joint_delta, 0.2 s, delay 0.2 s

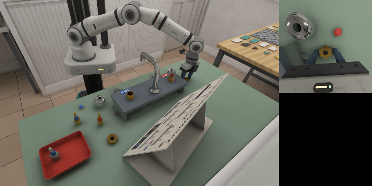R joints -63 59 54 0 67 38, 389 638 833, 0 0 -100, -42 91 0, 54. Torso joints 421. Camera 1096 201 1414, -72 15 -68, 16 99 5

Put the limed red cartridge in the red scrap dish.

R500491496500512500474
